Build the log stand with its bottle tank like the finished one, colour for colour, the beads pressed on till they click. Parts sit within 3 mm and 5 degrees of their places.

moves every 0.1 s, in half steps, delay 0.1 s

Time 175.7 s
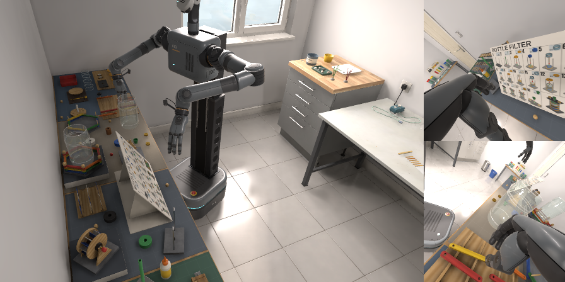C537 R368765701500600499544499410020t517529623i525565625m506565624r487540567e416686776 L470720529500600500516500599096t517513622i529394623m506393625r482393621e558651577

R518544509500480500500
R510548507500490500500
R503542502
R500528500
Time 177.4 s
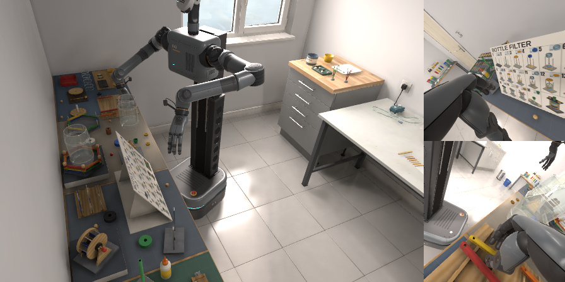C537 R373781703500600500558500419020t517529623i525565625m506565624r487540567e413692773 L470720529500600500516500599096t517513622i529394623m506393625r482393621e558651577

R500510500
R500508500
hold
R500500500
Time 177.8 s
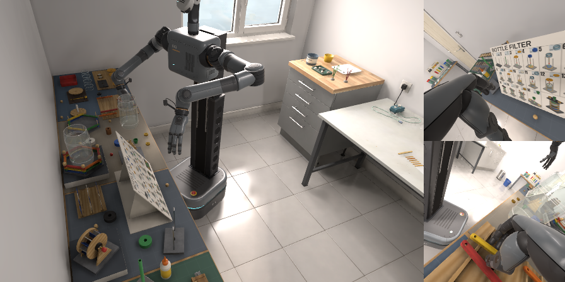C537 R373783703500600500558500419020t517529623i525565625m506565624r487540567e413693772 L470720529500600500516500599096t517513622i529394623m506393625r482393621e558651577

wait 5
Rt500501500i500497499m500498500
Rt500504500i499494500m500495500
hold
Rt500504500i500495500m500495500
Rt500504500i499494500m500495500
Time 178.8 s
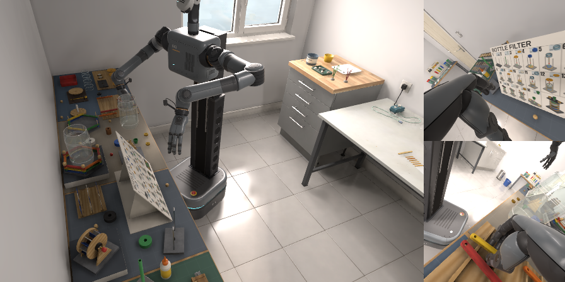C537 R373783703500600500558500419013t517531623i525561625m506561625r487540567e413693772 L469720529500600500516500599096t517513622i529394623m506393625r482393621e558651577

Ri499494500m500495500
Rt500504499i500497499m500498499
Rt502519494i499491496m500492496r500500498
Rt504532486i499485493m500487492r500500497
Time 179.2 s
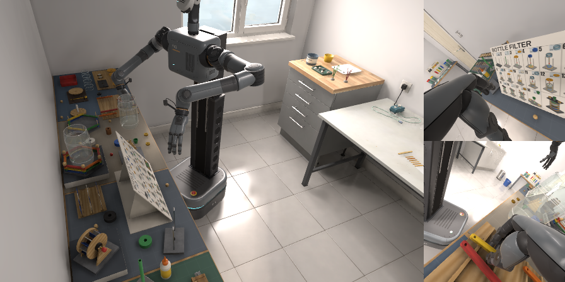C537 R373783703500600500558500419008t517532624i524557625m506557625r487540567e413693772 L470720529500600500516500599096t517513622i529394623m506393625r482393621e558651577

Rt505536481i499482491m500484490r500500497
Rt505536482i498480491m500482490r500500497
Rr500500497
Rr500500497
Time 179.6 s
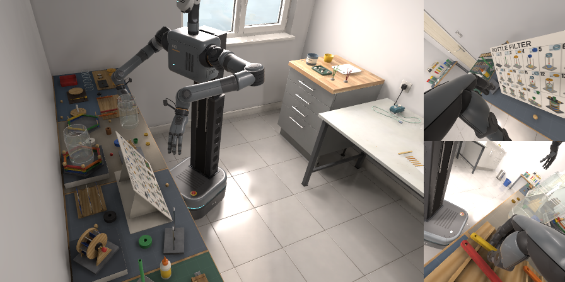C537 R373783703500600500558500419004t516536623i524557625m506557624r487540563e413693772 L469720529500600500516500599096t517513622i529394623m506393625r482393621e558651577

Rt506535482r500500497
hold
Rr500501497
hold
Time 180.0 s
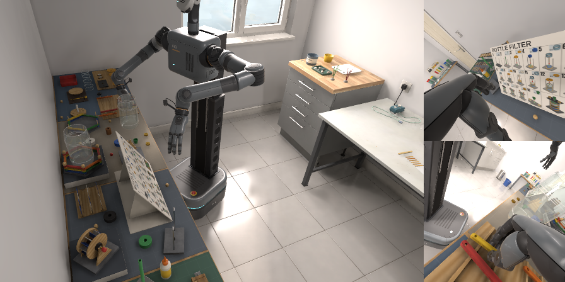C537 R373783703500600500558500419005t516536623i524557625m506557624r487540559e413693772 L469720529500600500516500599096t517513622i529394623m506393625r482393621e558651577

R500498500
R500484500r500501499
R500466500
R498438496501498498500
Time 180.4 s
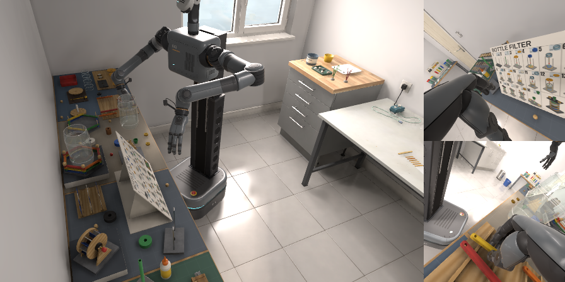C537 R373782703500600500558500419004t516536623i524557625m506557624r487542557e413692772 L469720529500600500516500599096t517513622i529394623m506393625r482393621e558651577

R492416490501492498500
R479428477500480500500
R466458464500468500500
R457482456501464498500
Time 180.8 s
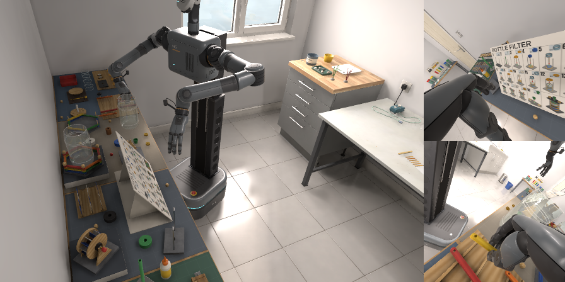C537 R371767701500600500564500423004t516536623i524557625m506557624r487542557e410687774 L470720530500600500516500599096t517513622i529394623m506393625r482393621e558651577

R454494454501462498500
R456498455500462500500
R460498455498462499500
R462498456500462500500
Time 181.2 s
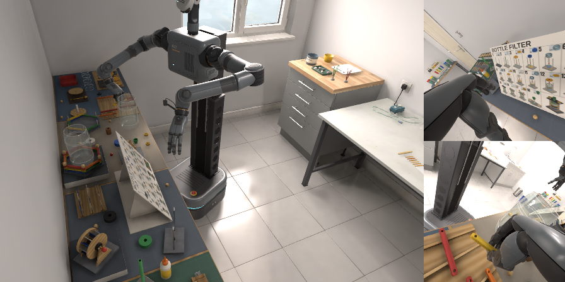C537 R361765691500600501583500444004t516536623i524557625m506557624r487542557e395689763 L469720529500600500516500599096t517513622i529394623m506393625r482393621e558651577

R459498457500464500500
R459500457500464500500
R460500455500462500500
R460500455500462500500
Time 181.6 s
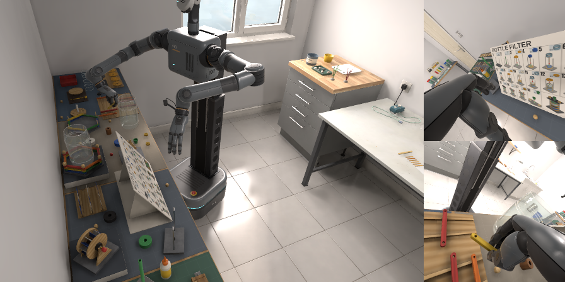C537 R352765682501600500595499470004t516536623i524557625m506557624r487542557e383693748 L470720529500600500516500599096t517513622i529394623m506393625r482393621e558651577

R460500455499464502500
R459498457499464502500
R462498456500462500500e467494419
R460500455500462500500e466484416
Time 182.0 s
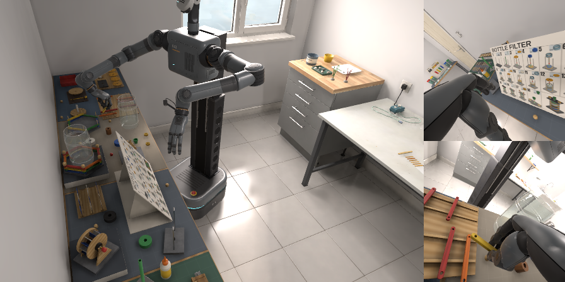C537 R343765672501600500600499498004t516536623i524557625m506557624r487542557e375696731 L469720529500600500516500599096t517513622i529394623m506393625r482393621e558651577

R459500457501464503500e470480417
R461502458501464503500t507535482i498479490r500501500e479480415
R462502459500466500500e488484411
R475512472500476500500
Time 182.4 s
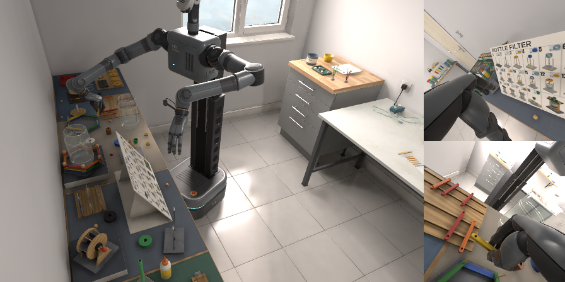C537 R334765663501600500596499526004t516536623i524557625m506557624r486542557e369692712 L469720529500600500516500599096t517513622i529394623m506393625r482393621e558650577

R486522484499486502500
R495518497
hold
R501502503502500501500
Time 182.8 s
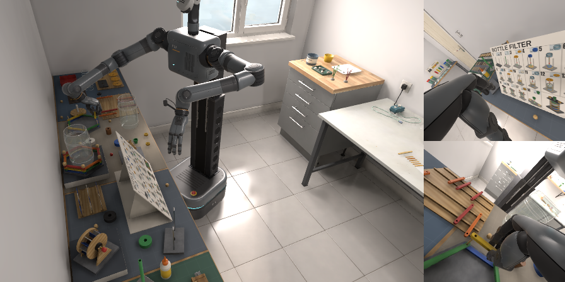C537 R330768658501600500592499538004t517536623i524557625m506556624r486543557e369692701 L470720529500600500516500599096t517513622i529394623m506393625r482393621e558651577

R500500500
R501500498500500500500
hold
hold
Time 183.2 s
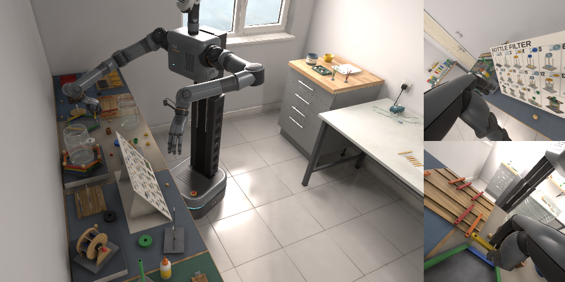C537 R330768659501600500592499538004t517536623i524557625m506556624r486543557e369692701 L469720529500600500516500599096t517513622i529394623m506393625r482393621e558651577

R500502500
R502504501
R504508500500498500500
R506510499
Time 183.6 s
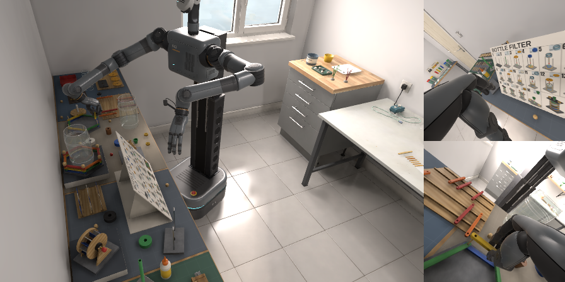C537 R331769659501600500592499538004t517536623i524557625m506556624r486543557e369692701 L469720529500600500516500599096t517513622i529394623m506393625r482393621e558651577

R506510499499498502500
R502510501
R499510502
R501510498
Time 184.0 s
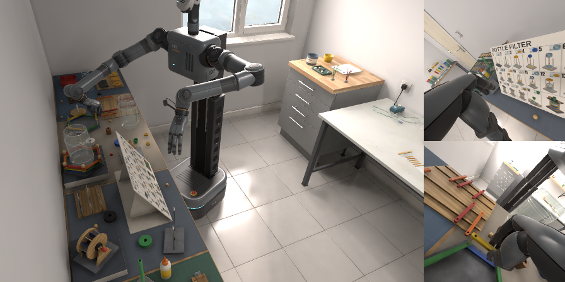C537 R331771659500600500592500540004t517536623i524557625m506556624r486543557e370693701 L470720529500600500516500599096t517513622i529394623m506393625r482393621e558651577

R501510498
R500512500
R500512500
R500510500
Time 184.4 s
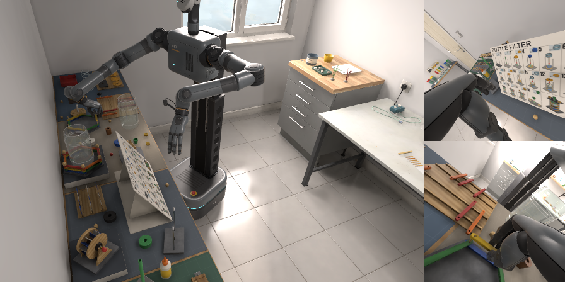C537 R331774658500600500592500540004t517536623i524557625m506556624r486543557e370694700 L469720529500600500516500599096t517513622i529394623m506393625r482393621e558651577

R500510500
R500510500
R500510500
R500510500
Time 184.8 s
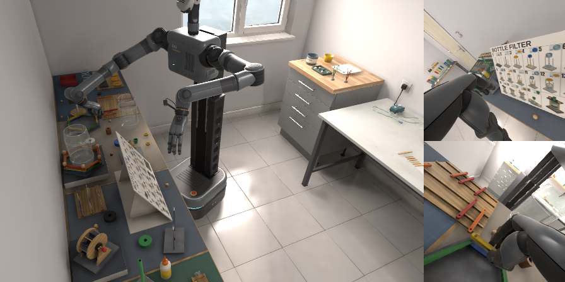C537 R331776659500600500592500540004t517536623i524557625m506556624r486543557e371694698 L469720529500600500516500599096t517513622i529394623m506393625r482393621e558651577

R500510500
R500510500
R500510500
R500510500
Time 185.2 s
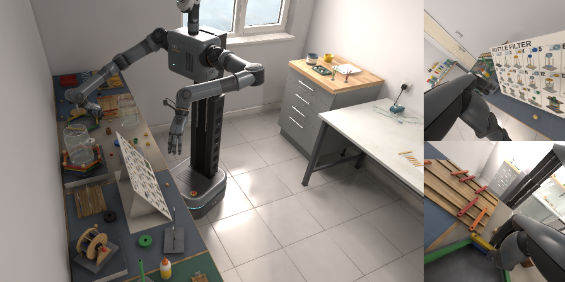C537 R331778658500600500592500540004t517536623i524557625m506556624r486543557e372695696 L470720529500600500516500599096t517513622i529394623m506393625r482393621e558651577

R500506500
hold
hold
Rt503520492i499488495m500490495
Rt500502500i500499500m500499500
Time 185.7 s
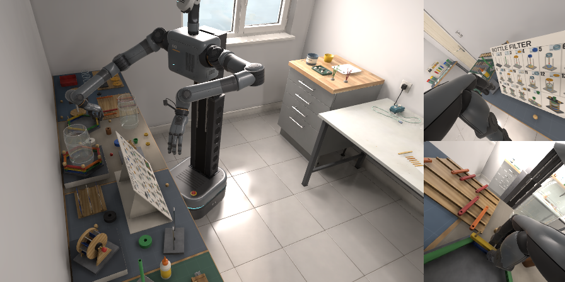C537 R331779659500600500592500540004t517536623i524557625m506556624r486543557e372695695 L470720529500600500516500599096t517513622i529394623m506393625r482393621e558651577

Rt500499500i500501500m500501500
Rt500499500i500502500m500501500
Rt500499499m500502499
Rt500498500i500502500m500502500
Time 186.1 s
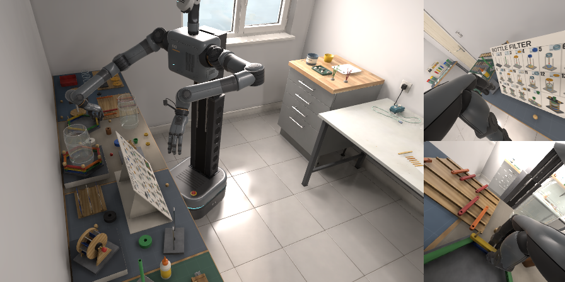C537 R331779659500600500592500540009t517533624i525559625m506558625r486543557e372695695 L470720529500600500516500599096t517513622i529394623m506393625r482393621e558651577

Rt500494500i501507500m500507500r500499503
Rt500495500i501506499m500506500r500498506
Rt500498500i500504500m500504500r500497507
Ri500501500r500499506
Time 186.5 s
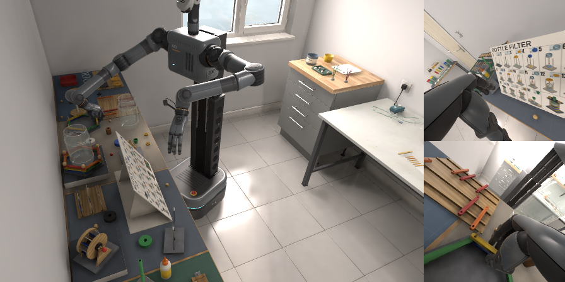C537 R331780659500600500592500540019t517528623i525564625m506564624r487542560e372695695 L469720529500600500516500599096t517513622i529394623m506393625r482393621e558651577

hold
Rr500500502
R500494500
R500478500r500500501
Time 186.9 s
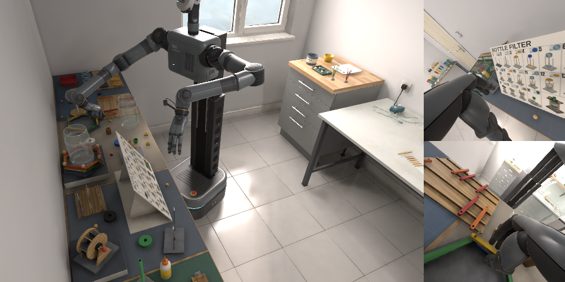C537 R331780658500600500592500540020t517529623i525565625m506565624r487541566e372695695 L469720529500600500516500599096t517513622i529394623m506393625r482393621e558651577

R501460503500504500500
R505442508500514500500
R507442514500524500500
R510460518501532498500
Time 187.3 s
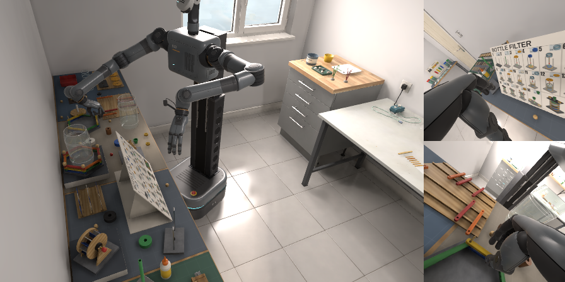C537 R332772659499600500594501535020t517529623i525565625m506565624r487540566e370694703 L469720529500600500516500599096t517513622i529394623m506393625r482393621e558651577

R513480520499536497500
R513490520498536499500
R511492519500536500500e503492554
R511496519500536500500
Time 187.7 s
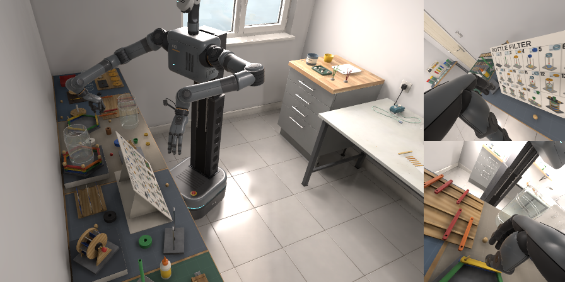C537 R334766663500600500599500511020t517529623i525565625m506565624r487541566e370693715 L469720529500600500516500599096t517513622i529394623m506393625r482393621e558651577

R513498520498536499500
R513500520498538499500
R513500520500538500500
R513500520500536500500
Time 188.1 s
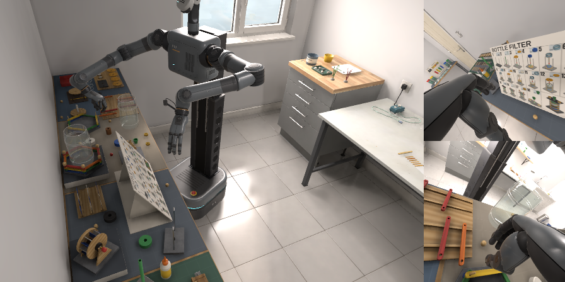C537 R337765667500600500598500483020t517529623i525565625m506565624r487541566e371691727 L469720529500600500516500599096t517513622i529394623m506393625r482393621e558651577

R510500521498536499500
R511500519498536499500
R511500519500536500500
R513500520500536500500
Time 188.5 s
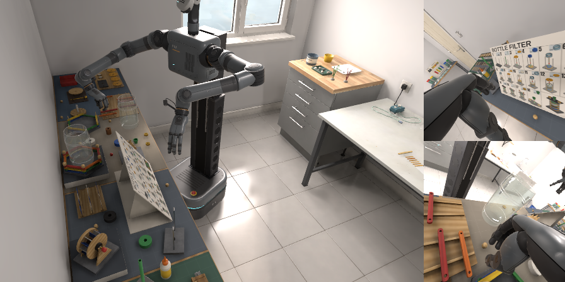C537 R340765672500600500590500456020t517529623i525565625m506565624r487541566e375690738 L469720529500600500516500599096t517513622i529394623m506393625r482393621e558651577

R513500520498536499500
R513500520498536499500e518478545
R513502520500536500500
R513506520500536500500
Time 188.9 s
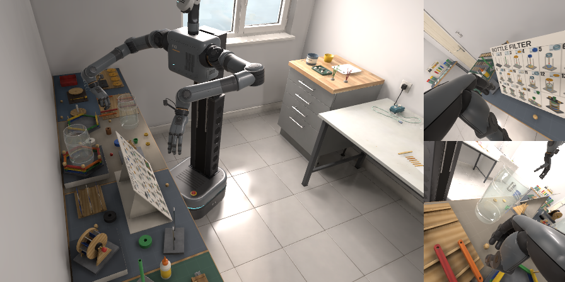C537 R343765676500600500574500433020t517529623i525565625m506565624r487541566e379686748 L470720529500600500516500599096t517513622i529394623m506393625r482393621e558651577

R513512520500536500500
R511516519500534500500
R510526518500532500500
R507540514500524500500
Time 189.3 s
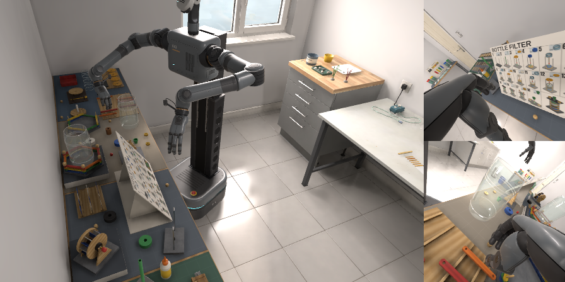C537 R346767680500600501553500415020t517529623i525565625m506565624r487541566e384682757 L470720529500600500516500599096t517513622i529394623m506393625r482393621e558651577

R506544509500514500500
R502540504499506502500
R500530500
R500514500
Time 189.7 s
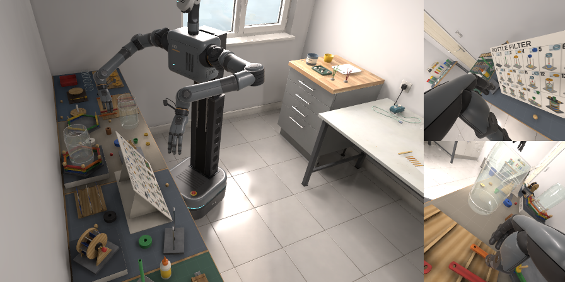C537 R347776683500600501542500409020t517529623i525565625m506565624r487541566e387686758 L469720529500600500516500599096t517513622i529394623m506393625r482393621e558651577

R500502500500500500500
hold
R500500500
R501502503
R501506503
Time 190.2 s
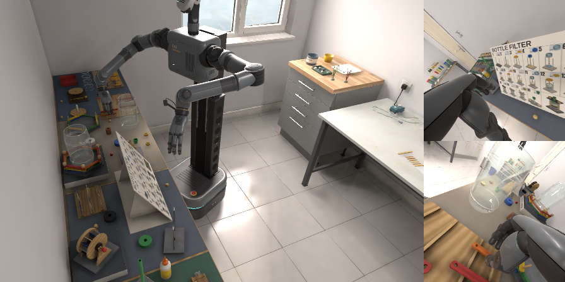C537 R347778682500600500542500409020t517529623i525565625m506565624r487541566e388687758 L470720529500600500516500599096t517513622i529394623m506393625r482393621e558651577

R502508504
R503508502500498500500
R502510501
R500510500
